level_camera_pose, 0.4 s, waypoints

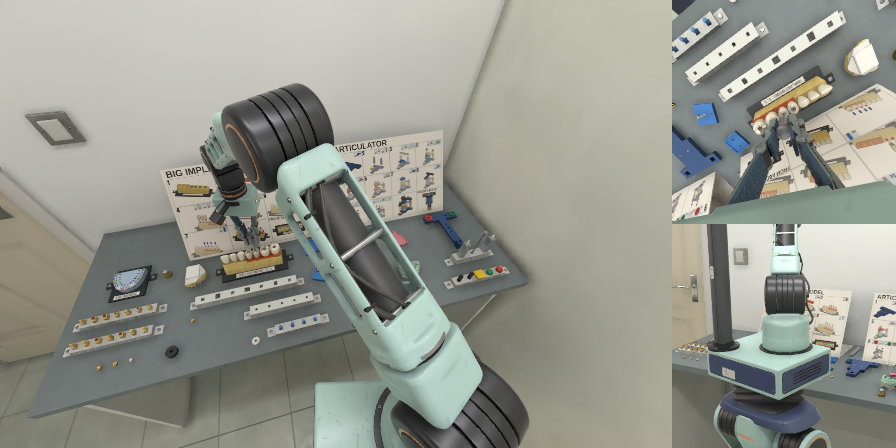R -250 607 492, 0 100 0, -100 0 2, 16. Base. Camera 741, 0 74 67, 100 0 0
R437652373500600500400500502016 B500500500

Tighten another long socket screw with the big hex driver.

R438652373500600500437500578000
